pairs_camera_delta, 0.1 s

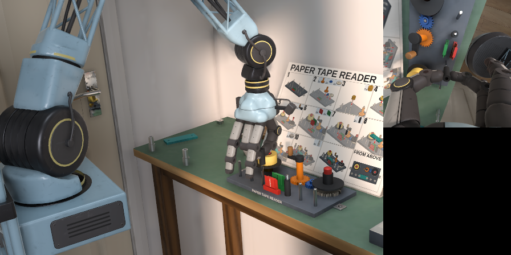R 180 73 1378, 10 95 31, -66 29 -70, 10, tips 0 -19 157, 30 94 176, 0 14 160, -30 96 176. Base. Camera 621, -9 -94 -32

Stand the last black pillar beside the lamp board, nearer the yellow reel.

position x=+0 y=+3 z=+4 rotation rx=-1.0 ry=+0.0 rz=+0.2 grip=-10 thumb thumb_x=+0 thumb_y=+4 thumb_z=-2 index index_x=+0 index_y=+0 index_z=+0 middle middle_x=+0 middle_y=-7 middle_z=-3 ring ring_x=+0 ring_y=+0 ring_z=+0 | base forward=+0 left=+0 turn_left=+0.0
